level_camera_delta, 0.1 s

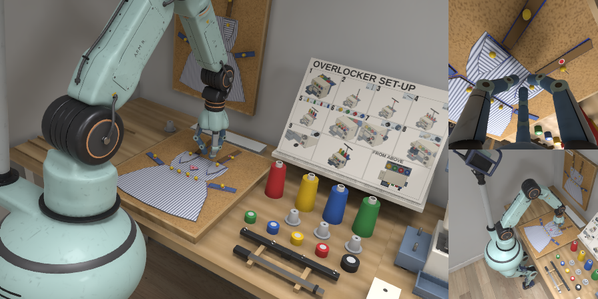R 15 626 1091, 0 100 -1, 96 0 -29, 17, tips 0 -17 146, 14 8 146, -14 8 147. Base. Camera 668, 5 49 87, 100 -9 0

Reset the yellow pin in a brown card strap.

R532504528501526499492t500504500i496498500m504497500 B500500500
